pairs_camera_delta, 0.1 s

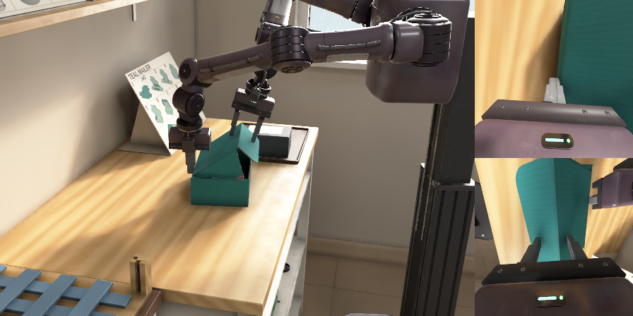R 16 -67 1601, -28 89 36, -96 -28 -5, 53. L -129 29 1581, -1 86 51, 100 4 -4, 0. Base. Camera 1534, 2 -93 -36

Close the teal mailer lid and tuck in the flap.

R: position x=-2 y=+7 z=+0 rotation rx=+0.6 ry=-2.9 rz=+7.5 grip=-5 | L: position x=+1 y=+1 z=-2 rotation rx=+0.1 ry=+0.0 rz=+0.0 grip=+1 | base forward=+0 left=+0 turn_left=+0.0
